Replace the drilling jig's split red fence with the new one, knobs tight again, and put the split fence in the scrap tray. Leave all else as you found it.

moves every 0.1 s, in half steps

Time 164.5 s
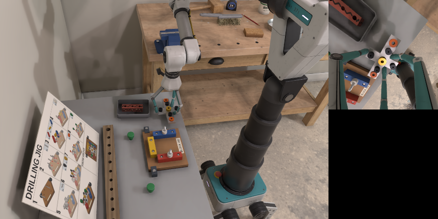C546 R515719469500600500598500519060t500445698i520517697m478517698e523607551

R499416444500502500500
R500418425
R499430408
R500446398
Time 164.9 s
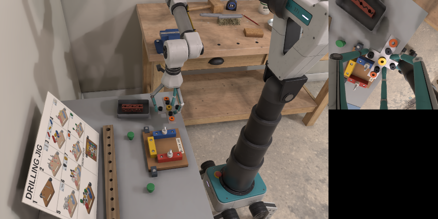C546 R514706456500600500598500519060t500445698i520516697m477516698e517603543

R498460392e452488406
R499472387
R498484385
R501498387500502500500
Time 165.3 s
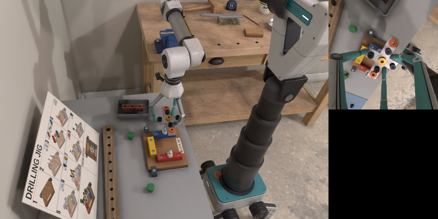C546 R513702436500600500598500518060t500445698i520516697m477516698e508602525

R499512402
R499524423
R500528452
R501524477
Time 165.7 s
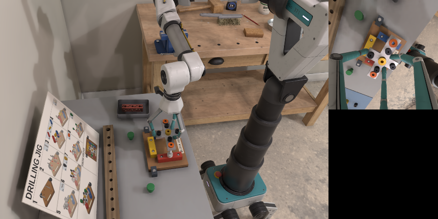C546 R513706423501600501598499518060t500445698i520516697m477516698e506606510

hold
R504504499
hold
hold
hold
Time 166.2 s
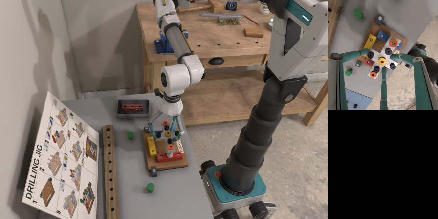C546 R513708422500600500598500518060t500445698i520516697m477516698e506607509

hold
R502498499500498500500i486467490m511468491
R502502499
R502506499
R504508499
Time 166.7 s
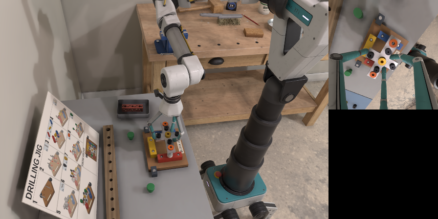C546 R513709423501600500598499519060t500444698i519516697m477516698e506608509

R504508499
R502508499
R502510499
R502510499
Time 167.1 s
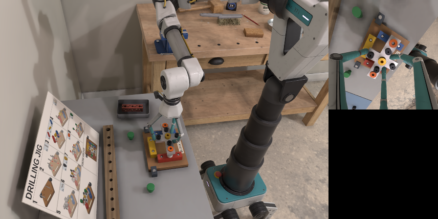C546 R513712423500600500598499518060t500444698i519516697m477516698e506609509

R504508499
R504508499
R504508499
R502508499
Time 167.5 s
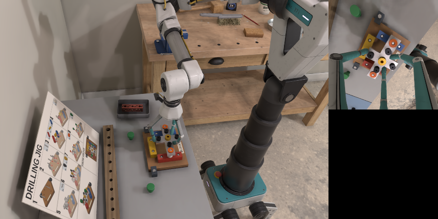C546 R513714423501600500598499519060t500444698i519516697m477516698e506610509

R501508497
R501508497
R501510497
R502508499
